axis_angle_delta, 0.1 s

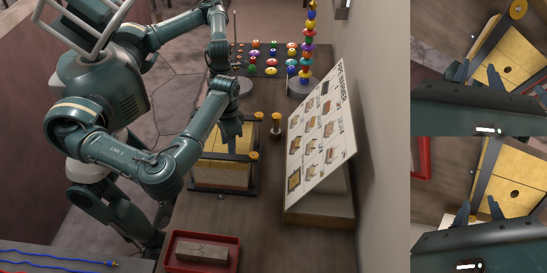R 426 -85 187, 0 0 -100, -50 86 0, 40. L 380 105 186, 1 -1 -100, 37 -93 1, 40. Base. Camera 572 -861 955, -20 71 -68, 98 19 -9

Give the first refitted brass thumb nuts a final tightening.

right position: -2.9 0.0 0.0; rotation: 0.00 0.00 1.00 18.5; gripper: 4.3
left position: 2.5 0.1 0.0; rotation: 0.00 0.00 1.00 24.5; gripper: 4.3
base: 0.0 0.0 0.0
